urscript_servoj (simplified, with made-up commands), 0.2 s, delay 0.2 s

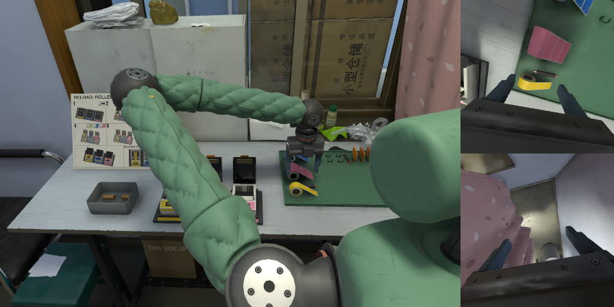R joints -29 128 28 94 122 -82 20, 755 -520 276, 0 0 -100, 0 -100 0, 110. L joints 117 39 -115 121 103 -73 83, 636 100 90, 0 1 -100, 12 -99 -1, 85. Torso joints 456. Base. Camera -219 263 726, 83 8 -56, 6 -100 -4
right: servoj([-0.5110, 2.2291, 0.4950, 1.6346, 2.1278, -1.4280, 0.3510])
right: rq_move(0)
left: servoj([2.0368, 0.6801, -2.0141, 2.1155, 1.8051, -1.2778, 1.4407])
left: rq_move(58)
set_torso([0.456])
set_base([0.000, 0.000, 0.0000])

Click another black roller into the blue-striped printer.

right: servoj([-0.5095, 2.2289, 0.4950, 1.6366, 2.1276, -1.4279, 0.3524])
left: servoj([1.9883, 0.6284, -2.0190, 2.0937, 1.7622, -1.2400, 1.4816])
